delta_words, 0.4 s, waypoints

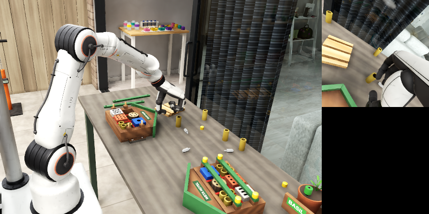R 72 641 1233, -1 100 -1, 93 1 37, 20, tips 24 37 155, 24 96 157, 9 62 105, -14 57 94, -31 56 85. Base. Camera 720, 2 44 90, 100 -4 0

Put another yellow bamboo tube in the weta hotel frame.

R right 47 down 16 away 18 tipright 1 open 1t500500499i500500500m500500500r500500500l500500500 B500500500
